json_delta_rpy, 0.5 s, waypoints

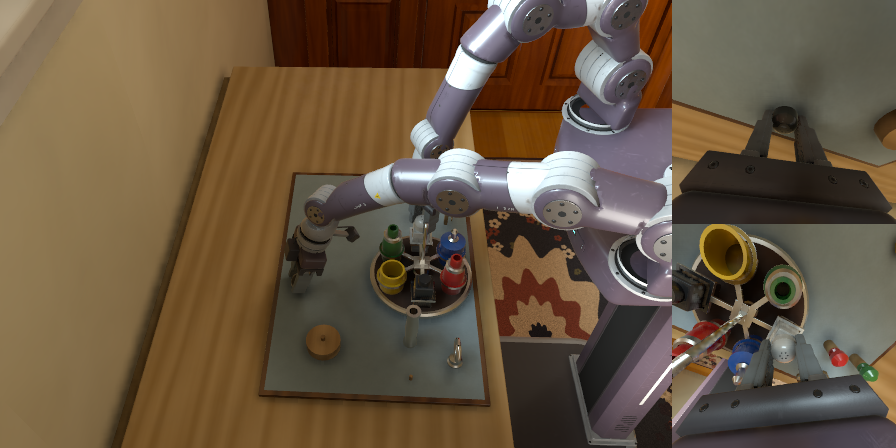R 395 -62 908, 0 0 -100, 62 -78 0, 33. L 656 37 827, 30 8 -95, -25 97 0, 33. Base. Camera 506 795 1873, 5 -66 -75, -100 -5 -3

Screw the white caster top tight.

{"right": {"position": {"x": 0.3, "y": -0.2, "z": 0.1}, "rotation": {"roll": 0.0, "pitch": 0.1, "yaw": -1.3}, "grip": 0.45}, "left": {"position": {"x": 0.1, "y": 0.0, "z": -0.4}, "grip": 0.20}, "base": {"forward": 0.0, "left": -0.1, "turn_left": 0.0}}
